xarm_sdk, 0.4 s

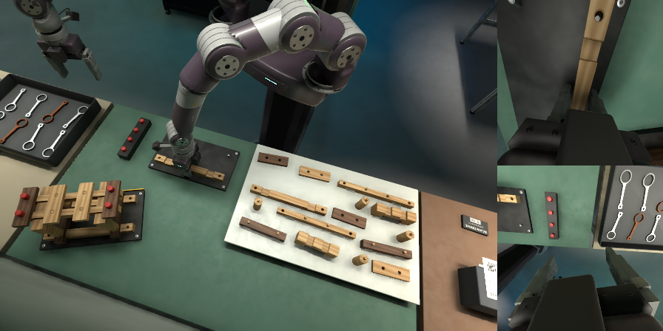R 510 -397 224, 0 0 -100, 64 -77 0, 94. L 443 -23 -14, 0 -1 -100, 91 42 0, 36. Base. Camera 650 388 819, -38 -28 -88, -67 74 5
right.set_servo_cartesian([510.5, -396.8, 224.2, -180.0, 0.1, 39.7])
right.set_gripper_position(850)
left.set_servo_cartesian([442.9, -22.9, -13.6, -179.7, 0.5, 114.9])
left.set_gripper_position(321)
base.move(0.0, 0.0, 0.0)

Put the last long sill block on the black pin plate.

right.set_servo_cartesian([510.5, -396.7, 224.3, -180.0, 0.1, 39.7])
left.set_servo_cartesian([437.0, -8.6, 23.0, -179.9, 0.3, 114.9])
base.move(0.1, 0.0, 0.0)
